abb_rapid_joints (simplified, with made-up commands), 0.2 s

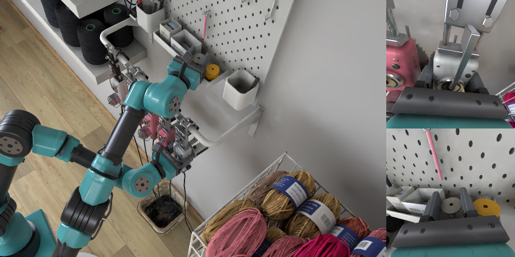R joints -37 50 28 -33 20 13, 811 90 1553, 90 44 7, 44 -90 1, 38. L joints -32 31 106 -130 60 129, 686 -41 1279, 99 15 -5, 15 -99 0, 56. Camera 363 -499 2321, 33 42 -85, 84 -54 6
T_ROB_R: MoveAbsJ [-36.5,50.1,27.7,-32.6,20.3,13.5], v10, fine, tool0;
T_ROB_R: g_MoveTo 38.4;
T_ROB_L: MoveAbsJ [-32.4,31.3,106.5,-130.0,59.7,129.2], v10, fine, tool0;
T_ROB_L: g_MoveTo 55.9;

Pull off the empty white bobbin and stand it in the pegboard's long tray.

T_ROB_R: MoveAbsJ [-36.6,50.2,27.2,-32.1,21.0,13.1], v10, fine, tool0;
T_ROB_R: g_MoveTo 0.8;
T_ROB_L: MoveAbsJ [-32.4,31.3,106.5,-129.9,59.7,129.1], v10, fine, tool0;
T_ROB_L: g_MoveTo 46.0;
